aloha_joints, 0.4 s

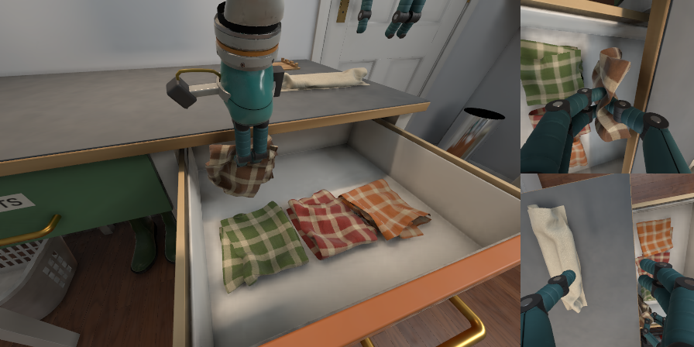R joints 103 84 -75 88 -80 89 35, 542 -382 313, 1 1 -100, -99 12 -1, 84, tips 0 -51 146, 12 50 146, -12 50 146. L joints 116 22 -98 101 -109 71 110, 436 -81 154, 30 0 -95, 95 0 30, 0, tips 0 3 142, 12 -9 146, -12 -7 145. Torso joints 408. Base. Head -18 40. Camera 180 -26 324, 73 -24 -64, -31 -95 0
[2.031, 0.383, -1.712, 1.761, -1.910, 1.247, 1.921, 0.00, 0.000, 0.003, 0.142, 0.012, -0.009, 0.146, -0.012, -0.007, 0.145, 1.803, 1.470, -1.302, 1.535, -1.392, 1.549, 0.604, 0.66, 0.000, -0.051, 0.146, 0.012, 0.050, 0.146, -0.012, 0.050, 0.146, 0.408, 0.000, 0.000, 0.000, -0.313, 0.697]

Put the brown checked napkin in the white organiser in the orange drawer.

[2.018, 0.373, -1.721, 1.753, -1.925, 1.241, 1.928, 0.00, 0.000, -0.012, 0.133, 0.012, 0.009, 0.137, -0.012, 0.008, 0.137, 1.803, 1.470, -1.302, 1.535, -1.392, 1.549, 0.604, 0.66, 0.000, -0.051, 0.146, 0.012, 0.050, 0.147, -0.012, 0.049, 0.146, 0.408, 0.000, 0.000, 0.000, -0.313, 0.698]
